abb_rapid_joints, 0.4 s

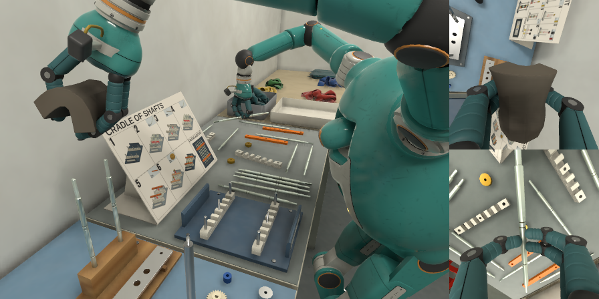R joints 114 98 -106 112 101 -72 86, 430 -398 140, 1 -1 -100, 60 -80 1, 4, tips 0 -12 130, 12 9 130, -12 9 131. L joints 148 81 -116 78 -76 73 21, 619 404 412, 50 10 -86, 86 -3 50, 25, tips 0 23 146, 12 -20 147, -12 -19 147. Torso joints 440. Base. Camera 371 763 554, 10 -90 -43, -99 -11 1
T_ROB_R: MoveAbsJ [114.4,98.1,-105.7,111.6,100.8,-71.6,86.2], vmax, fine, tool0;
T_ROB_R: g_MoveTo 3.5;
T_ROB_R: Set_thumb [0.0,-11.6,129.9];
T_ROB_R: Set_index [11.5,9.1,130.4];
T_ROB_R: Set_middle [-11.5,8.9,131.0];
T_ROB_L: MoveAbsJ [148.1,81.1,-116.2,77.9,-76.3,72.5,21.5], vmax, fine, tool0;
T_ROB_L: g_MoveTo 25.0;
T_ROB_L: Set_thumb [0.0,22.7,146.1];
T_ROB_L: Set_index [11.5,-19.5,146.7];
T_ROB_L: Set_middle [-11.5,-19.3,147.0];
Set_torso [439.8];
Set_base [0.0,0.0,0.0];

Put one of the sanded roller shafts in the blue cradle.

T_ROB_R: MoveAbsJ [119.3,85.1,-105.3,119.0,101.0,-70.3,80.7], vmax, fine, tool0;
T_ROB_R: g_MoveTo 0.0;
T_ROB_R: Set_thumb [0.0,3.4,118.9];
T_ROB_R: Set_index [11.5,-2.9,122.4];
T_ROB_R: Set_middle [-11.5,-4.1,123.0];
T_ROB_L: MoveAbsJ [148.4,81.2,-116.1,78.0,-76.4,72.7,21.5], vmax, fine, tool0;
T_ROB_L: g_MoveTo 21.4;
T_ROB_L: Set_thumb [0.0,20.5,145.7];
T_ROB_L: Set_index [11.5,-17.2,146.2];
T_ROB_L: Set_middle [-11.5,-17.3,146.4];
Set_torso [438.9];
Set_base [-0.1,-0.1,0.0];
